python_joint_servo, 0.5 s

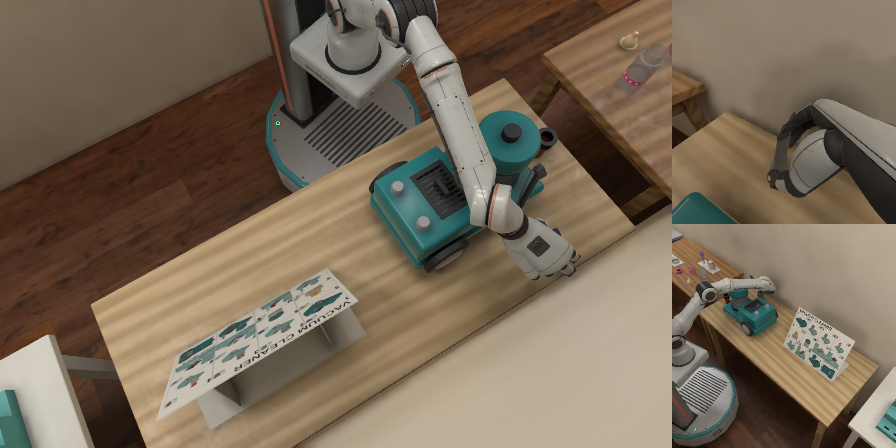R joints 24 45 66 32 55 -50, 825 -150 78, 4 45 -89, 100 -10 0, 56, tips 21 28 176, 34 105 178, 9 105 178, -14 57 94, -31 56 84. Torso joints 320. Base. Camera 715 -697 1133, -26 22 -94, 73 69 -4
arm.servo_j([0.414, 0.786, 1.151, 0.565, 0.957, -0.872])
arm.gripper.move(0.056)
arm.move_thumb(0.021, 0.028, 0.176)
arm.move_index(0.034, 0.105, 0.178)
arm.move_middle(0.009, 0.105, 0.178)
arm.move_ring(-0.014, 0.057, 0.094)
arm.move_little(-0.031, 0.056, 0.084)
torso.move(0.320)
base.move(0.000, 0.000, 0.000)

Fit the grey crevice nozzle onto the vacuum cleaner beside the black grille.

arm.servo_j([0.413, 0.830, 1.186, 0.642, 0.887, -0.937])
arm.move_thumb(0.022, 0.028, 0.177)
arm.move_index(0.033, 0.105, 0.178)
arm.move_middle(0.009, 0.105, 0.177)
arm.move_little(-0.030, 0.056, 0.084)
